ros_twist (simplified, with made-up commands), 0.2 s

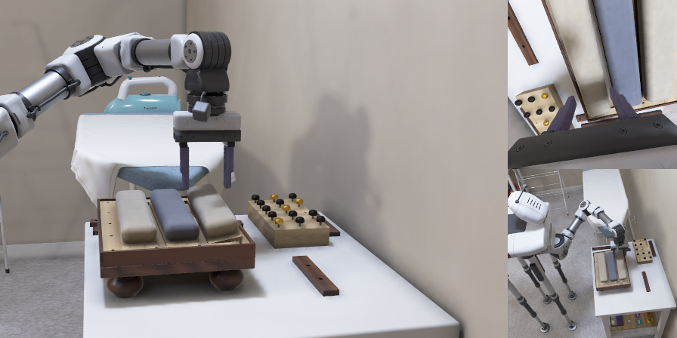R 657 -72 125, 0 0 -100, -100 4 0, 62. Base. Camera 464 -1185 384, 24 95 -20, 97 -24 2

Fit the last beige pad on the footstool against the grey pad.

twist: {linear: {x: 0.062, y: -0.055, z: 0.056}, angular: {x: 0.01, y: 0.00, z: 0.02}}
gripper: {position: 0.054}
cmd_vel: {linear: {x: 0.000, y: 0.000}, angular: {z: 0.00}}
